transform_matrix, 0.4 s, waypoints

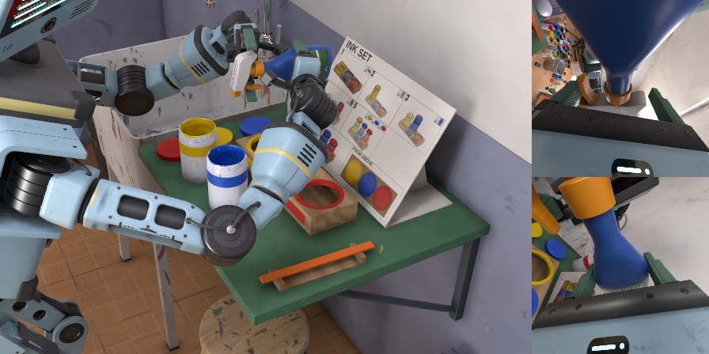R 646 -99 1172, 32 95 -4, 17 -2 99, 79. L 528 -130 1193, -34 -94 0, 1 -1 100, 107. Base. Camera -45 -1295 1854, 38 72 -58, 89 -46 0
right matrix: -0.931 0.171 0.323 0.646 0.325 -0.015 0.946 -0.099 0.167 0.985 -0.041 1.172; gripper: 0.079
left matrix: 0.940 0.008 -0.341 0.528 -0.341 -0.006 -0.940 -0.130 -0.010 1.000 -0.003 1.193; gripper: 0.107
base: 0.000 0.000 0.000

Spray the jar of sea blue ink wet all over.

right matrix: -0.931 0.172 0.323 0.648 0.325 -0.016 0.945 -0.102 0.168 0.985 -0.041 1.173; gripper: 0.069
left matrix: 0.940 0.006 -0.340 0.530 -0.340 -0.009 -0.940 -0.132 -0.009 1.000 -0.006 1.193
